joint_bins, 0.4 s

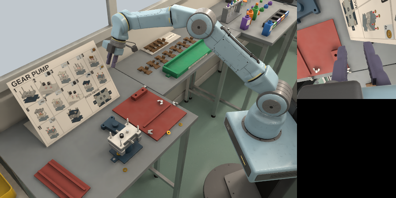R joints 36 50 13 56 -9 77 -91, 686 -285 204, 32 25 -92, 60 -80 -1, 26. Torso joints 533. Base. Camera 641 688 884, -9 -73 -68, -99 12 0

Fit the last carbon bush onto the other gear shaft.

138 166 129 53 107 186 81 90 128 128 128 128
